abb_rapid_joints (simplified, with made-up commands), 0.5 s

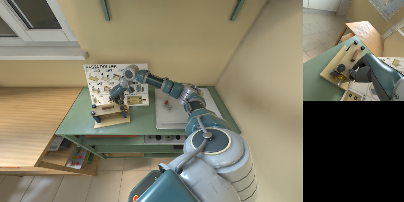R joints 48 48 -45 95 82 -72 -33, 550 -152 119, -1 -2 -100, 42 91 -2, 0, tips 24 51 121, 16 60 125, 6 44 75, -10 40 66, -21 39 59. Torso joints 723. Base. Head -39 50. Camera 111 -50 620, 50 -40 -77, -63 -78 0
MoveAbsJ [48.2,47.6,-44.7,95.0,82.5,-72.1,-32.7], v10, fine, tool0;
g_MoveTo 0.0;
Set_thumb [24.2,51.5,120.6];
Set_index [15.5,59.9,125.5];
Set_middle [6.4,43.5,74.6];
Set_ring [-9.9,40.3,65.7];
Set_little [-20.9,39.1,59.0];
Set_torso [723.3];
Set_base [0.0,0.0,0.0];
Set_head [-39.0,50.1];

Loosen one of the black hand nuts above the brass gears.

MoveAbsJ [51.8,44.0,-45.3,85.8,91.3,-81.2,-54.7], v80, fine, tool0;
Set_thumb [21.3,80.5,100.0];
Set_index [24.7,16.9,98.7];
Set_middle [6.5,43.5,69.6];
Set_ring [-9.9,40.3,60.1];
Set_little [-20.1,39.1,54.7];
Set_base [0.0,0.1,0.0];
